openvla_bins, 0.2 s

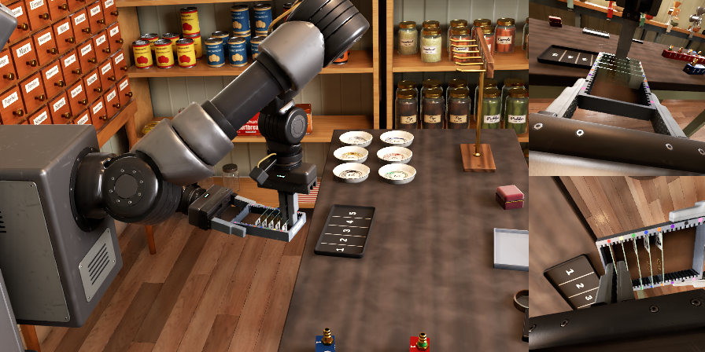R 52 86 1375, 8 90 43, -90 -12 43, 4. L -29 93 1422, 90 28 -34, -43 42 -79, 86. Camera 745, -8 -90 -43

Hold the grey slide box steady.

128 129 128 128 128 128 16 128 128 128 128 128 128 186
